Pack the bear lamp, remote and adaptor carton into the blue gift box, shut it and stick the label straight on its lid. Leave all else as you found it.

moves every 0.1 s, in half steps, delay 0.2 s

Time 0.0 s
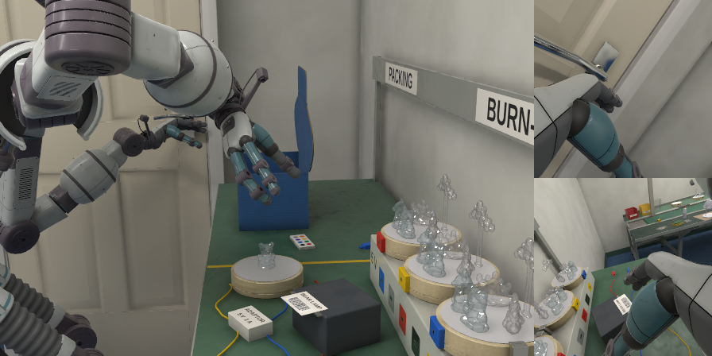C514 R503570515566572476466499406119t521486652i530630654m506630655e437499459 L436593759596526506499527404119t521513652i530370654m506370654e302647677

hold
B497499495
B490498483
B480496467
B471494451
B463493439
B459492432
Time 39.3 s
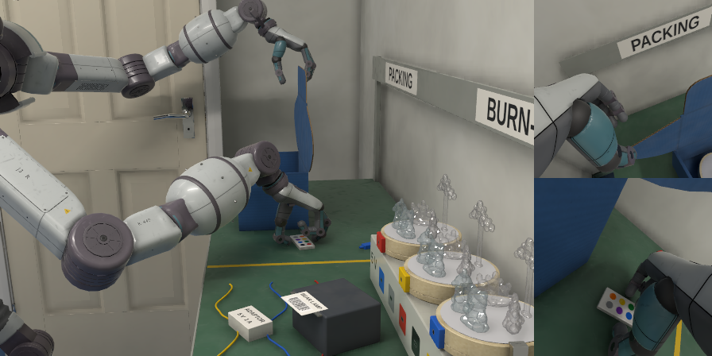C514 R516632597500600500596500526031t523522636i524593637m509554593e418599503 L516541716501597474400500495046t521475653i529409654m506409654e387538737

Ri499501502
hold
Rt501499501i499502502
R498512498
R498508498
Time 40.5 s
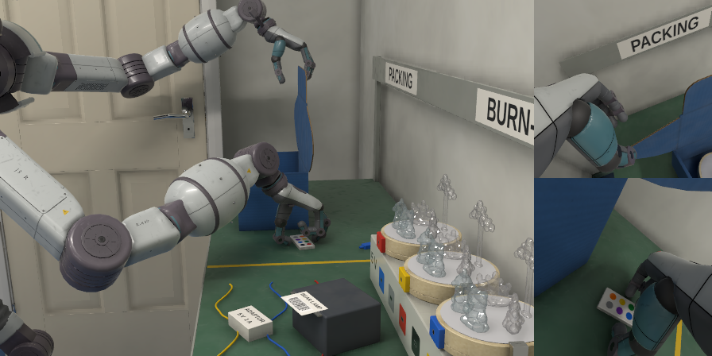C514 R516632597500600500596499527032t524521637i524593639m509554593e417599503 L516541716501597474400500495046t521475653i529409654m506409654e387538737

Ri501495499
Rt500502499i501495500
Ri501495500
Rt500503500i500495500
Rt500504500i500495500
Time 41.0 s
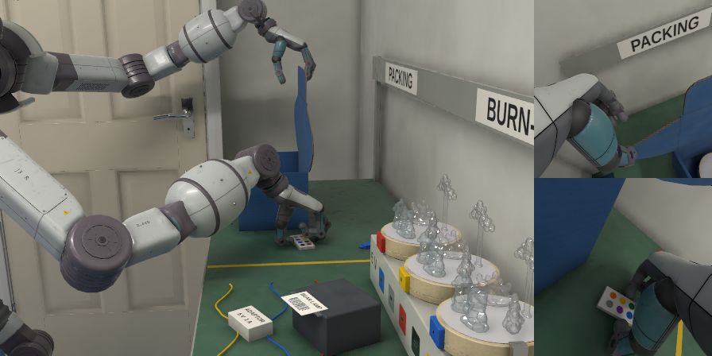C514 R516633597500600500596500526024t524527633i525588635m509554593e417599503 L516541716501597474400500495046t521475653i529409654m506409654e387538737

Rt500500499i499500500
Rt500502499i500498499m500500498
Rt501504499i501496499m500499496
Ri501496499
Rt500505499i501494499m500500496
Rm500500496
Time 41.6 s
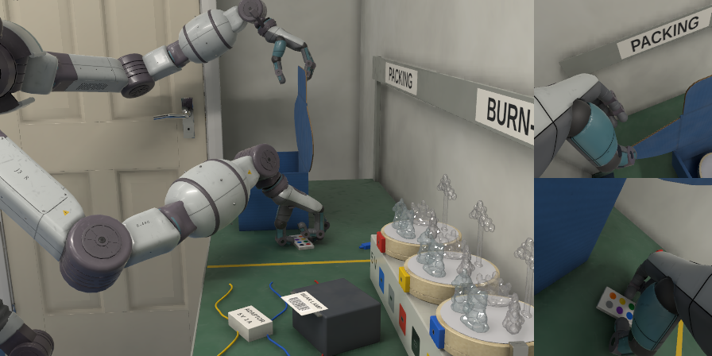C514 R516633596500600500596500526019t525529633i526585635m509554590e417599503 L516541716501597474400500495046t521475653i529409654m506409654e387538737

Rt500505499m500500496
Rm500500496
hold
R500500500m500500496
R500488500
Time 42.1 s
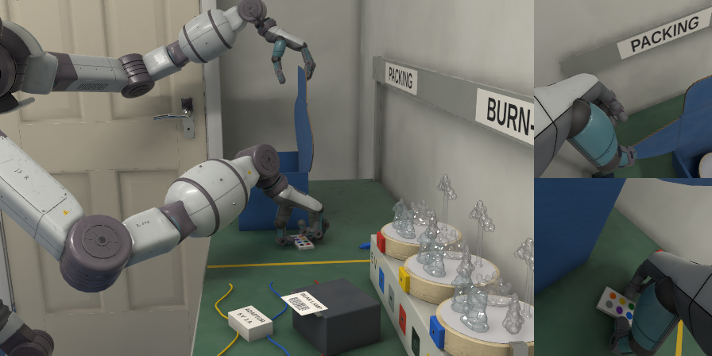C514 R516633597500600500596500526019t524530633i526585635m509554583e417599503 L516541716501597474400500495046t521475653i529409654m506409654e387538737

R500474500i501494498m500501497e509488493
R496460500
R488456499500502500500
R474448499500506500500t500506498i501493498m500501499
R458440501500508500500
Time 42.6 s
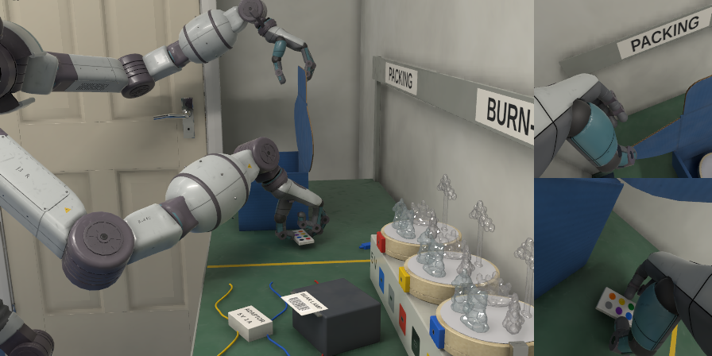C514 R516627596500600500597500526019t524530634i526584635m509555580e419597501 L516541716501597474400500495046t521475653i529409654m506409654e387538737

R447430506500510500500
R446426510500510502500e510488501
R451422518498512502500e518482514
R459420525498512502500e525480527
R468426530500510502500e528480536
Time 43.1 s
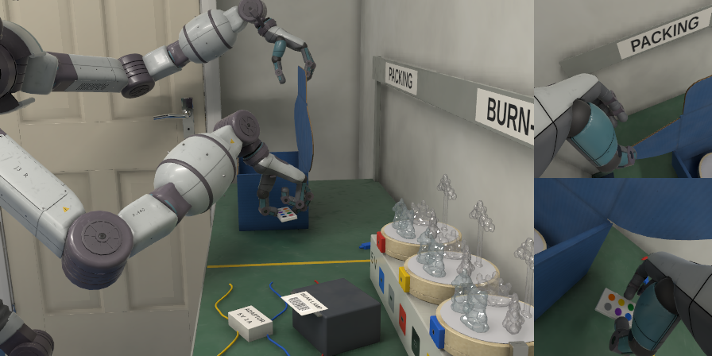C514 R504610597500600500598500518020t524530634i526584635m509556579e420595501 L516541716501596474400500495046t521475653i529409654m506409654e387538737

R478434532500508502500
R486442537500506502500
R489448541498506502500
R491454557498506500500e537458547
R491462575500506500500e550430536
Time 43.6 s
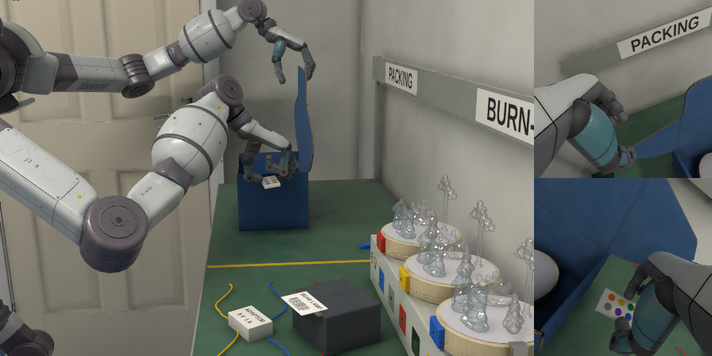C514 R497591607500600500600500509020t524530634i526584635m509556579e427590511 L516541716501597474400500495046t521475653i529409654m506409654e388538737

R493474588500506500500e556410533
R497488592e554408537
R499500591e539428547
R500508585502502500500e521462559
R500512570e507488557
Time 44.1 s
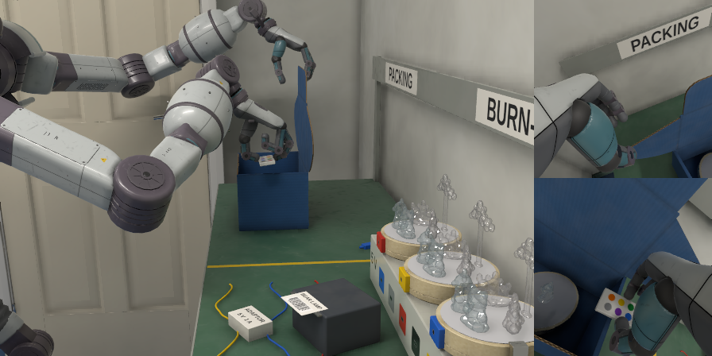C514 R496585626500600499600500505020t524530634i526584635m509556579e440570522 L516542716501597474400500495046t521475653i529409654m506409654e387538737

R500512552
R501506528
hold
hold
hold
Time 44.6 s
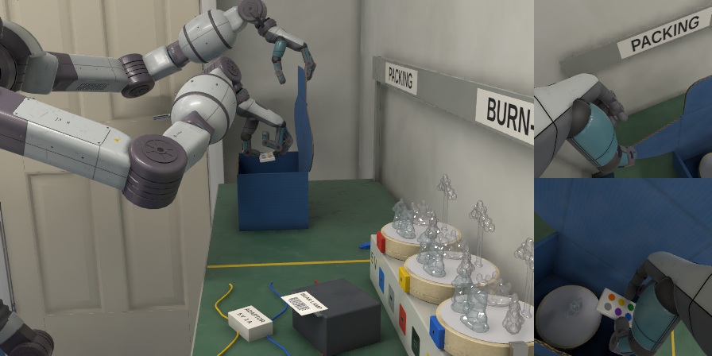C514 R495588640500600499600500505020t524530634i526584635m509556579e441568532 L516542716501597474400500495046t521475653i529409654m506409654e387538737

R506524499500506500500
R512550499500512500500
R510574499500510502500
R506582499e484534496
R502592498500502500500e483536492
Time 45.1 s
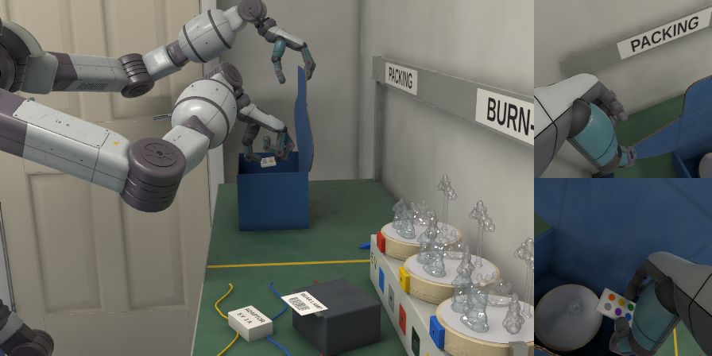C514 R497594640500600500600500500020t524530634i526584635m509556579e439573533 L516542716501597474400500495046t521475653i529409654m506409654e387538737

R500590498e481536492
R500582500e481536494
R500570500e484530496
R500554500e488522497
R500538500
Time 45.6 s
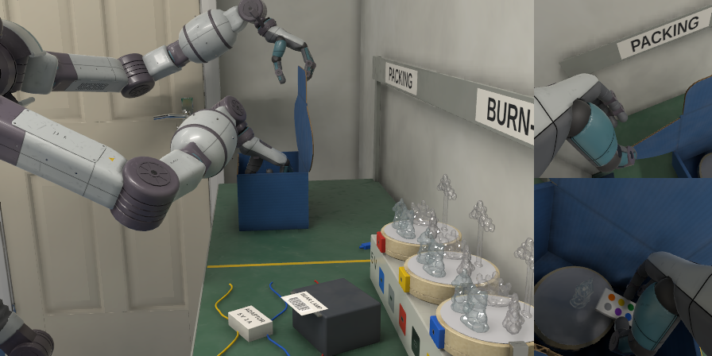C514 R497617640499600499600501498020t524530634i526584635m509556579e434582532 L516541716501597474400500495046t521475653i529409654m506409654e387538737

R498520500
hold
hold
hold
Rt500502500i500496499
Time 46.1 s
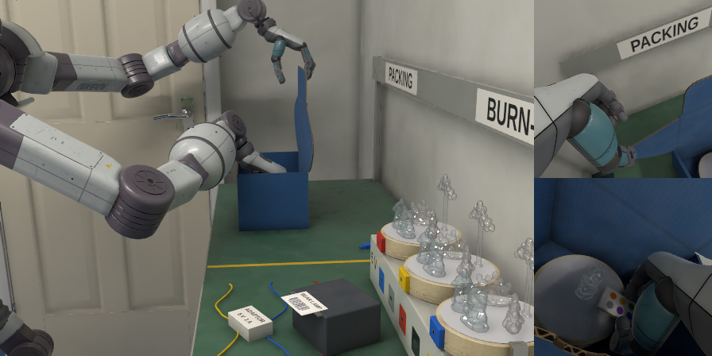C514 R497623640499600500600501498019t524531633i526585636m509556579e433583531 L516541716501597474400500495046t521475653i529409654m506409654e387538737

R500506500t501500500i500499500
R500504500t500499500i500501500
R500500500
R500480500t500498500i500501500
R500454500t500498500i500501500
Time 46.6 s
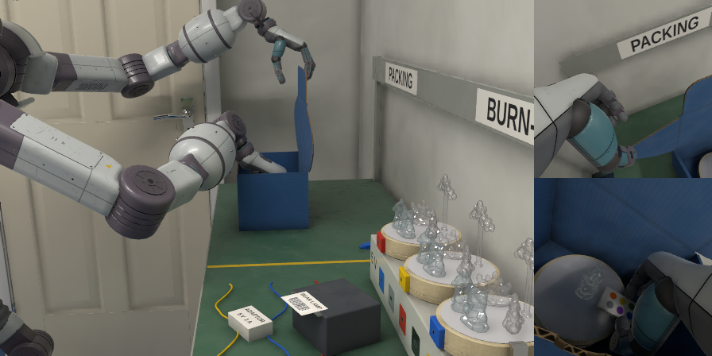C514 R497623640499600500600501498021t524530632i525587636m509556579e433583531 L516541716501597474400500495046t521475653i529409654m506409654e387538737

R500426500t500495500i499505499m500499502
R500414500t500494502i499506500m500499507e522460505
R500404500t500496501m500498509e525452507
R500402500m500499509e523452509
R500402502m500500506e523454513
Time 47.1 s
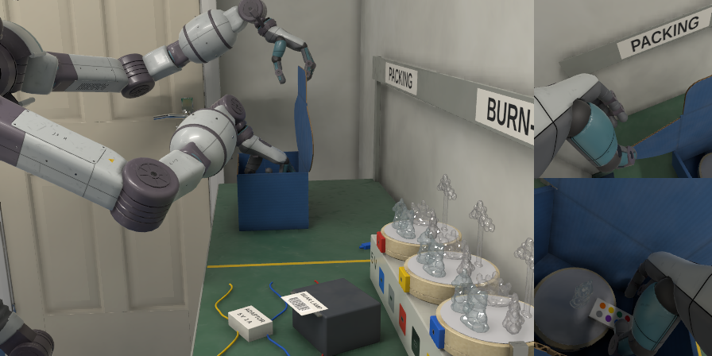C514 R497607640500600500600500498029t524524634i524592636m509554584e437576532 L516541716501597474400500495046t521475653i529409654m506409654e387538737

R498404502m500501504e523450511
R488410501e528434499
R476416499e532416488 Le496492503
R466440498m500500501e526422483
R464462498e516442484
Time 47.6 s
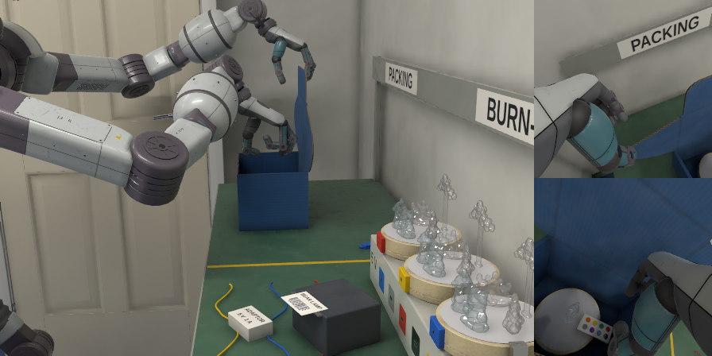C514 R496582640500600500600500498030t524523634i524593636m509554592e444560532 L517542716501596474400500495046t521475653i529409654m506409654e387538738

R476484499e509470491
hold
hold
hold
hold
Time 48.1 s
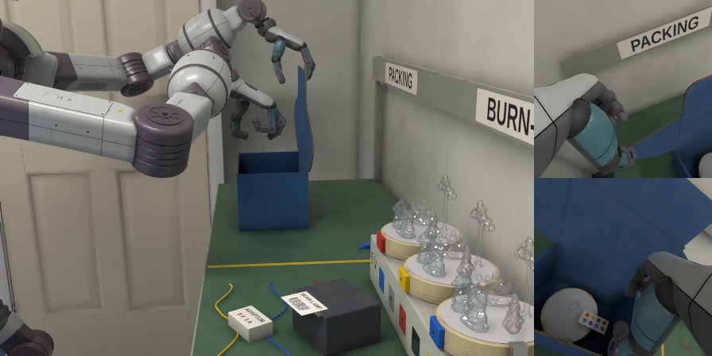C514 R490575640500600499600500498030t524523634i524593636m509554593e446552530 L516542716501597474400500495046t521475653i529409654m506409654e387537738

Rt500498505i500504506m500500505
Rt500488515i500516516m499504525
Rt499475518i502528517m497530550
Rt501468512i504525510m497558551
Rt500478504i506517501m499567531
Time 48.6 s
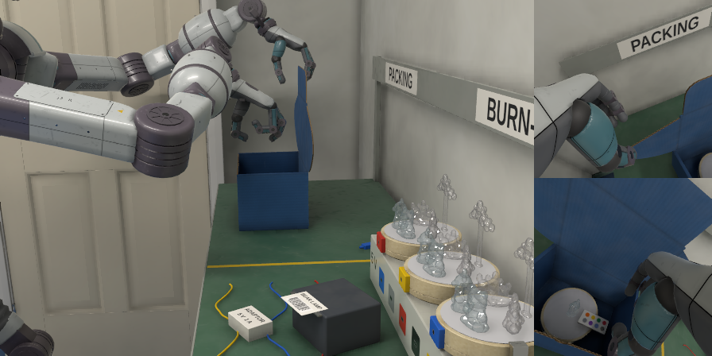C514 R490575640499600499600501498045t524515645i524606649m508556612e446552530 L516541716501597474400500495046t521475653i529409654m506409654e387537738

Rt498490499
Rt497496499m500521500
hold
hold
R498508464500506496500t500503501i500496501m500498500e506472454
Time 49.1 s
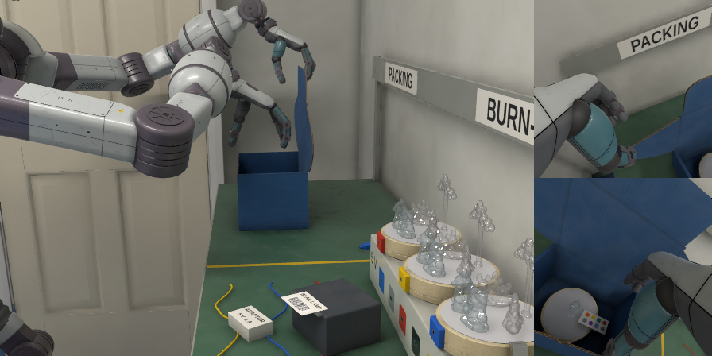C514 R490575640499600499600501498119t522487652i530629654m506629655e446552530 L516541716501597474400500495046t521475653i529409654m506409654e387537738

R497516427503514494500t500507501i500493501m500494500e507450412
R496522399505520493500t500508501i500493500m500491500e498466397
R493524390505522493500t500506500i500495500m500495500e486504402
R493528388505522493500t500505500i500495500m500495500e477524405
R495526393505522493500i500497500m500498500e473526406
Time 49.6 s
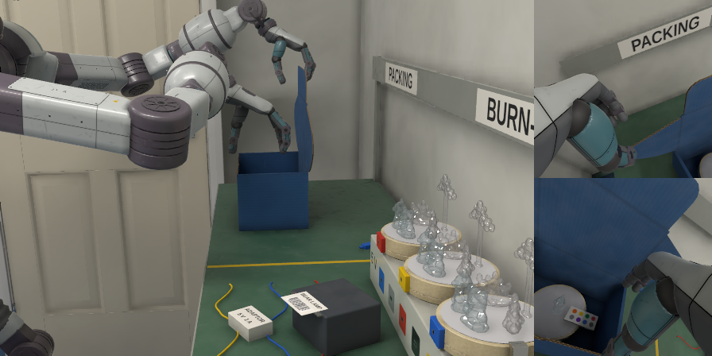C514 R489579624504600502599496487107t521494653i530621655m506622654e446547511 L516541716501596474400500495046t521475653i529409654m506409654e387537738

R493528392503522492500t500511501i500493501m500495500e471524410
R493526392503522492500t500501500i500499500m500497500e466522413
R495526391503522492500i500501500e462520415
R495526391503522490500e458518414
R493528392503524490500e456518416
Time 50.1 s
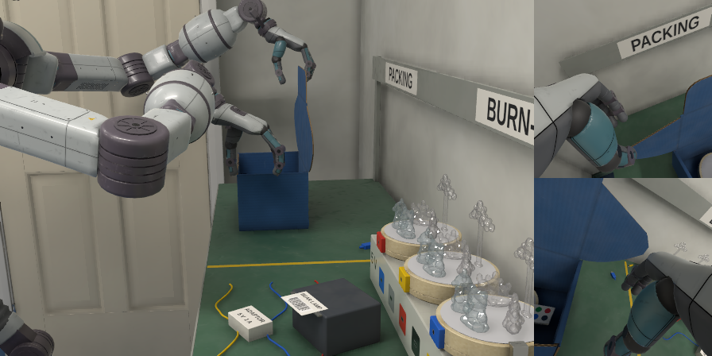C514 R488586596513599505594489468094t521501654i530615655m506617654e437553486 L516541716501596474400500495046t521475653i529409654m506409654e387537738

R495526393503524492500e453514420
R495526393503522492500e449512421
R495526393503522490500e445510421
R493528392505524491500e443510425
R493526392505524493500e440506428
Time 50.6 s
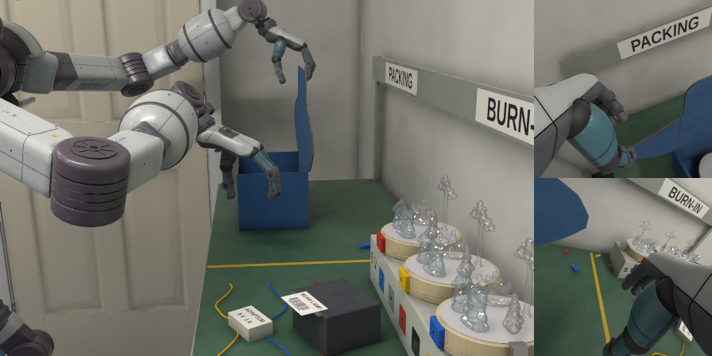C514 R487593567522597505584483449098t521499653i530617655m506617654e424557464 L516542716501596474400500495046t521475653i529409654m506409654e387537738

R493528394503522492500e438504430
R495526395503522490500e437500434
R493528392503522490500e435498436
R493526392503524490500e435494438
R495526395505522491500e434492444
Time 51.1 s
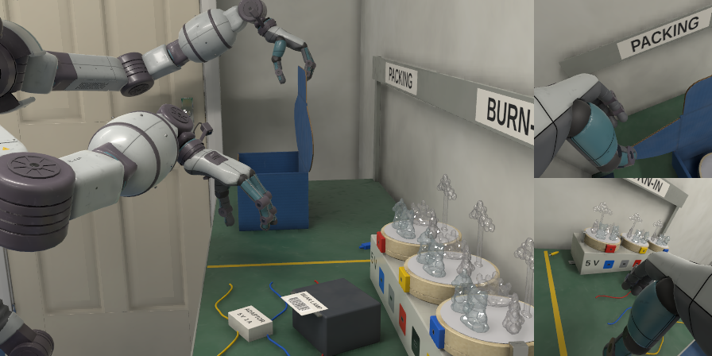C514 R485600536532595504569479430098t521499653i530617655m506617654e407558445 L516542716501596474400500495046t521475653i529409654m506409654e387537738

R495528395505522493500e434490446
R493526392503522492500e436488450
R493526394503522490500e435492456
R494524401503520490500e436496462
R496520415503518492500e449492470
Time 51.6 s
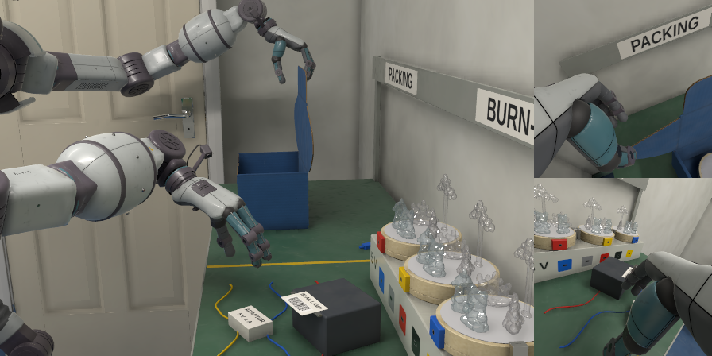C514 R484607510539592501553478418098t521499653i530617655m506617654e389555431 L516542716501596474400500495046t521475653i529409654m506409654e387537738

R498514449
R500504482
hold
hold
R505514491505498513500
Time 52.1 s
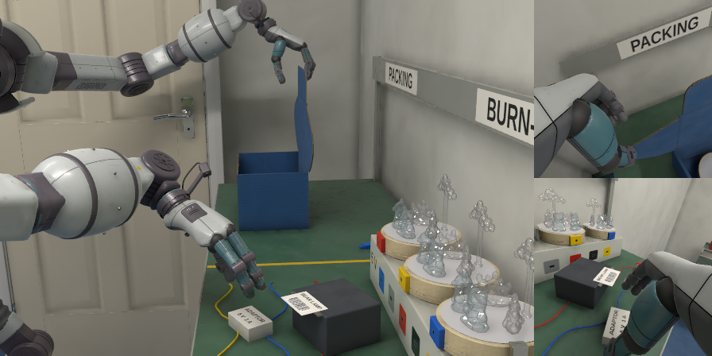C514 R484610495543590498544477413098t521499653i530617655m506617654e382554427 L516542716501597474400500495046t521475653i529409654m506409654e387537738

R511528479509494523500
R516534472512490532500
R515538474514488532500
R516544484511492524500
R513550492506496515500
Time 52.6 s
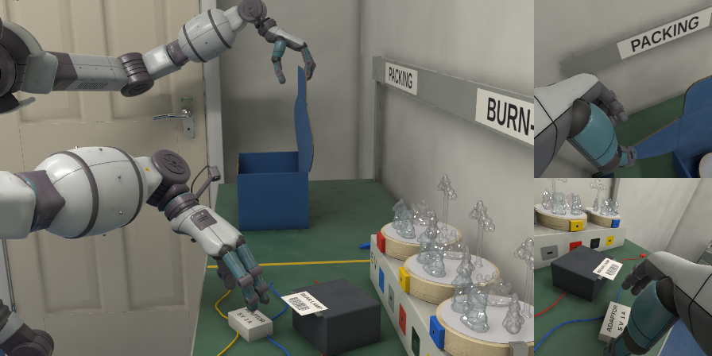C514 R485616491527596506551491414098t521499653i530617655m506617654e381551426 L516541716501597474400500495046t521475653i529409654m506409654e387537738

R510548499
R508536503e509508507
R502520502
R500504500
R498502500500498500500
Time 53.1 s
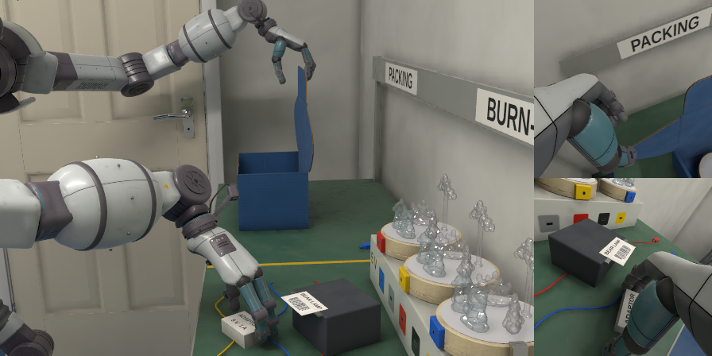C514 R488627490517598511554500416098t521499653i530617655m506617654e383554427 L517542716501597474400500495046t521475653i529409654m506409654e387537738

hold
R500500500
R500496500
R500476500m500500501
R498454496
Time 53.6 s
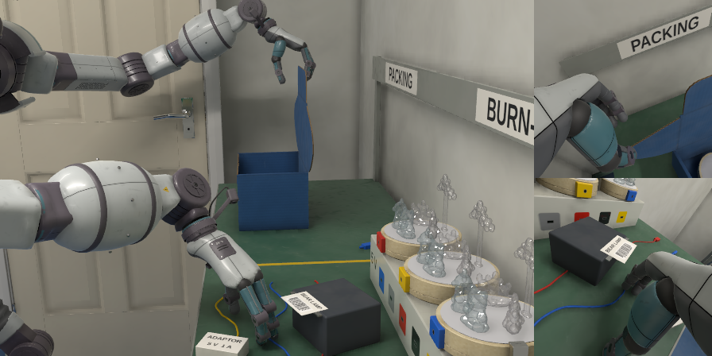C514 R487628490517598511554500416098t521499653i530617655m506617654e382554427 L516541716501597474400500495046t521475653i529409654m506409654e387537738

R493446475
R484452452500502500500
R476472429m500500499
R474490416
R473498410
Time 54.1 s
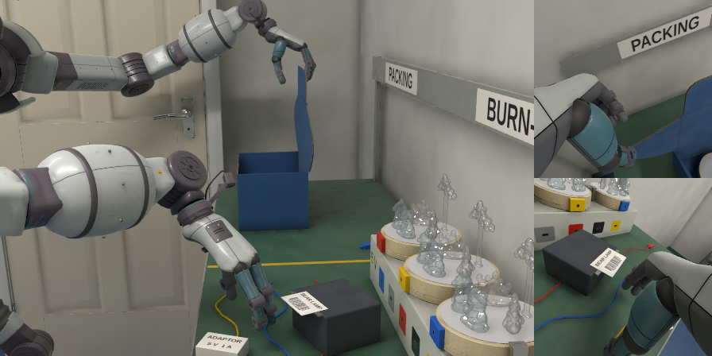C514 R485617484517598511554500416098t521499653i530617655m506617655e375547422 L516542716501596474400500495046t521475653i529409654m506409654e387537738

R472498412
R473500422500502500500
R477500437
R488500462
R498500486
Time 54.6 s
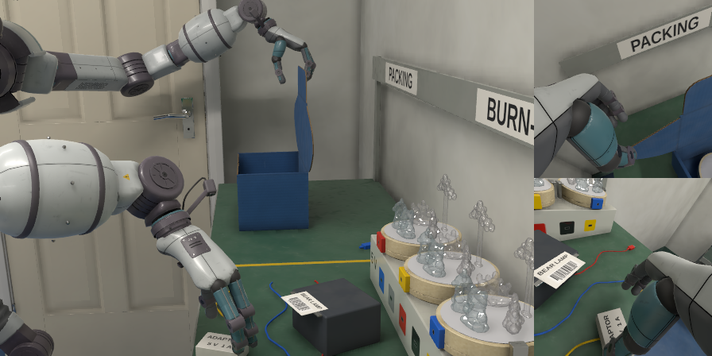C514 R478616460517598511553500415098t521499653i530617655m506617654e360537415 L516541716501596474400500495046t521475653i529409654m506409654e387537738

hold
hold
hold
hold
R499498506498488502500
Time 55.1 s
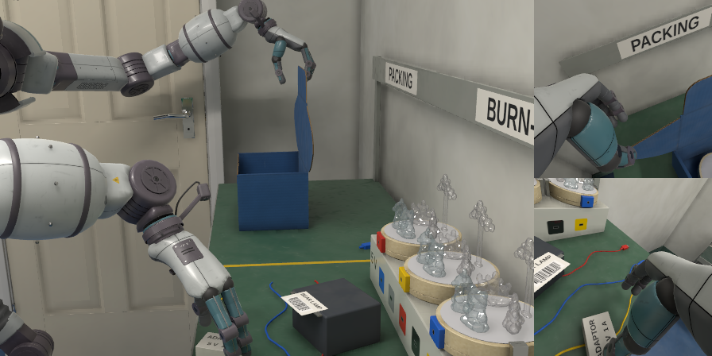C514 R477616458517598511553500415098t521499653i530617655m506617654e359536414 L517542716501597474400500495046t521475653i529409654m506409654e387537738

R500498514493476505500
R500498518491470505500
R500500520493468505500
R500500518493466507500
R500500518493466507500
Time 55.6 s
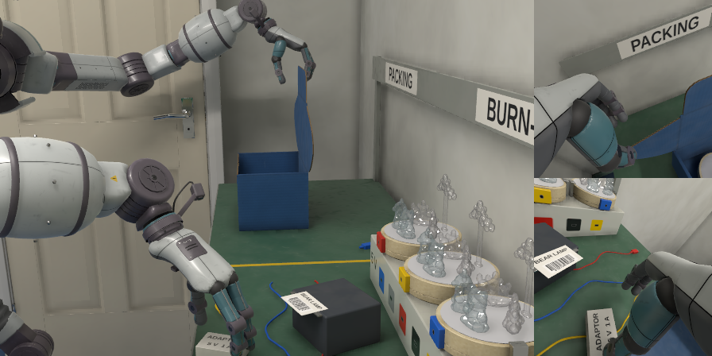C514 R477616462511599508571498430098t521499653i530617655m506617654e358535414 L516542716501597474400500495046t521475653i529409654m506409654e387537738

R500498518493466505500e496488498
R500498520493468505500e498488498
R500498520491468507500
R500504520491468507500
R500516516493470505500
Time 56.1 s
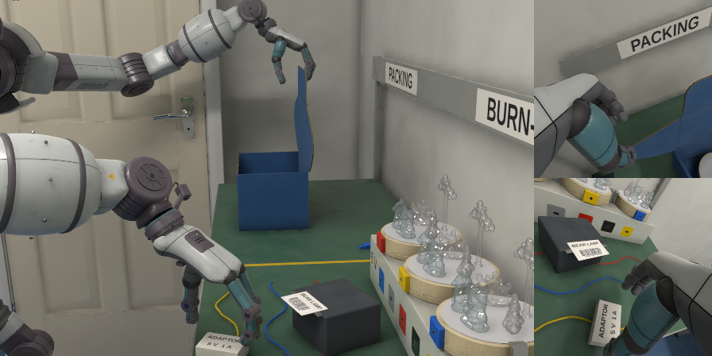C514 R477616466503600503588498452098t521499653i530617655m506617654e358534414 L516541716501597474400500495046t521475653i529409654m506409654e387537738

R500530514495474505500
R501542508498484504500
R500548502
R500544500
R500534502
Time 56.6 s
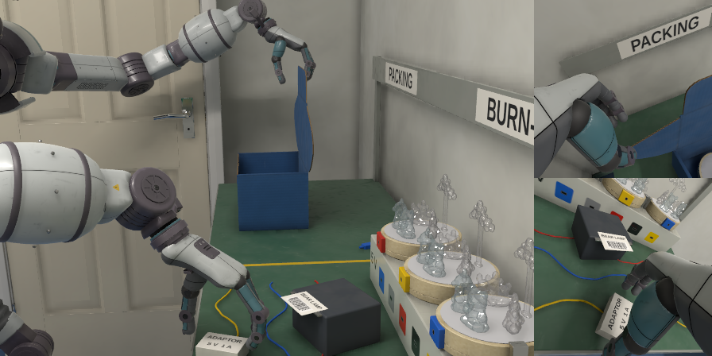C514 R477624469499600499595500469098t521499653i530617655m506617654e359536415 L516542716501597474400500495046t521475653i529409654m506409654e387537738

R500516500
hold
hold
hold
Rt500502500i500499500m500498500
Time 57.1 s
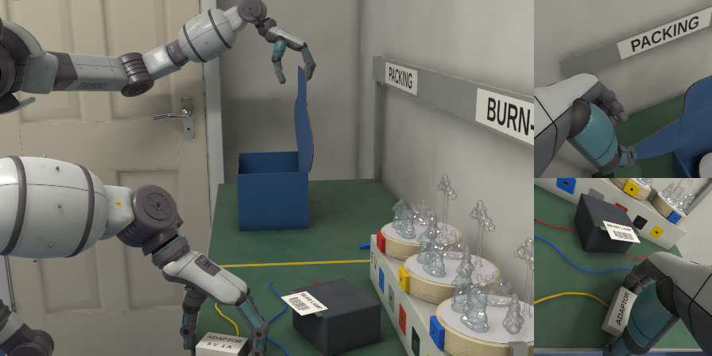C514 R476628469499600499595500469098t521499653i530617655m506617654e360538415 L516541716501597474400500495046t521475653i529409654m506409654e387537738

Rt500505500i500496500m500494500
Rt500505500
Rt500505500i500496500m500495500
Rt500505500i500496500m500495500
Rt500505500i500496500m500495500
Rt500505500i500496500m500495500
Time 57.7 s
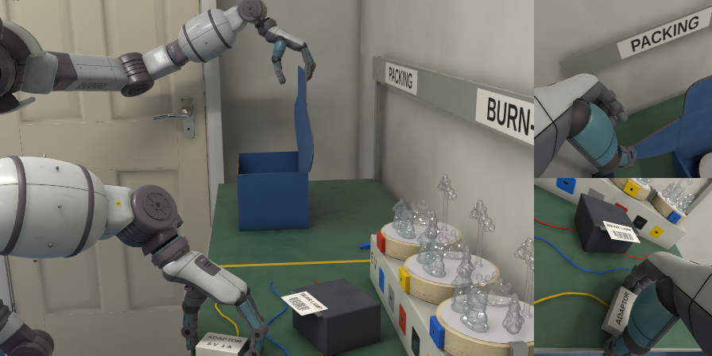C514 R476628469499600499595500469084t521506653i530611655m506610654e360538415 L516541716501597474400500495046t521475653i529409654m506409654e387537738

Rt500505500i500496500m500495500
Rt500504500i500496500m500495500
Rt500504500i500496500m500495500
Rt500499500i500496500m500501500
Ri500496500
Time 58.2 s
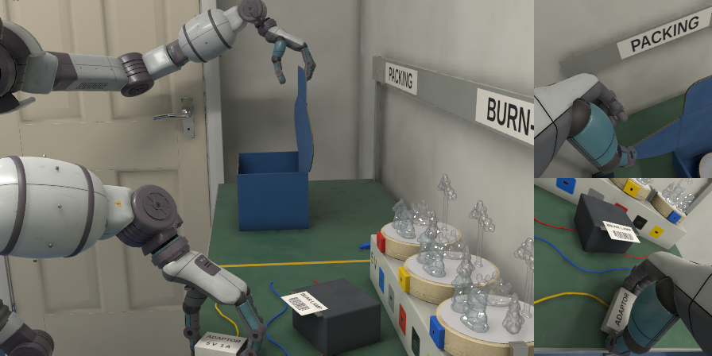C514 R476628469499600499595500469072t522511653i530605655m506603654e360538415 L516541716501597474400500495046t521475653i529409654m506409654e387537738

Rt500501500i500501500m500499500
Rt500506500i500499500
Rt500510500i500497500m500496500
Rt500511500i500494500
Rt500509500
Rt500509500i500493500m500495500
Rm500495499
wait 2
R500486500
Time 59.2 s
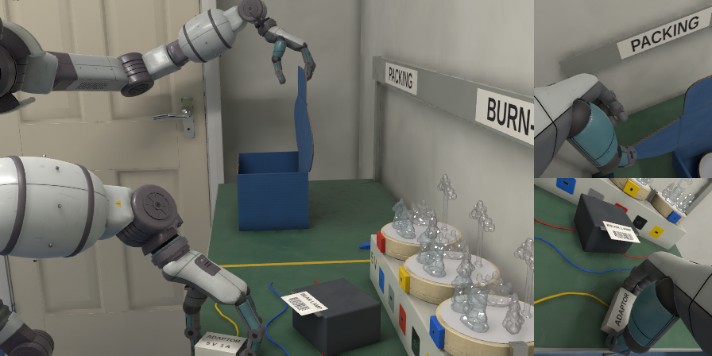C514 R476628469499600499595500469070t521512653i530603655m506602654e360538415 L516541716501597474400500495046t521475653i529409654m506409654e387537738

R498470502
R499460510
R499460522
R504464551500498500500
R509470578
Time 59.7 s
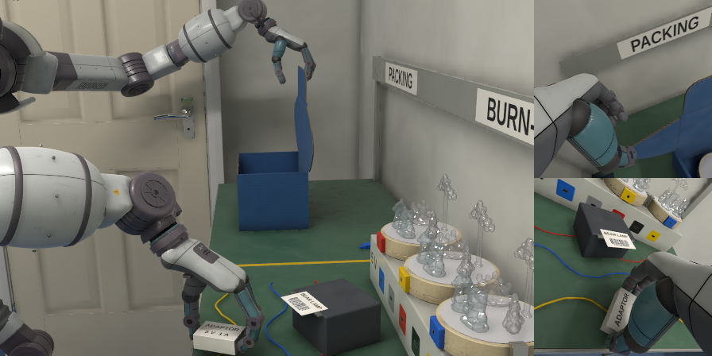C514 R476621471500600499595500469070t521512653i530602655m506602654e359536415 L516541716501597474400500495046t521475653i529409654m506409654e387537738

R511476594500498500500e552524518
R512478598500498500500e562524524
R510474598500498500500
R508476598500498500500
R510476598500496500500
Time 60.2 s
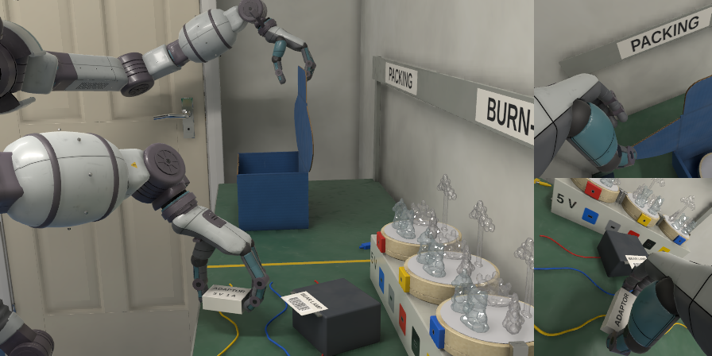C514 R479614495500600500595500470070t521512653i530602655m506602654e373542420 L517542716501597474400500495046t521475653i529409654m506409654e387537738

R511476596
R511474596500498502500e573524543
R510476598500498502500e575522547
R510474598500498500500e574522551
R508476598500498500500t501510500i500495500m500497500e572522555
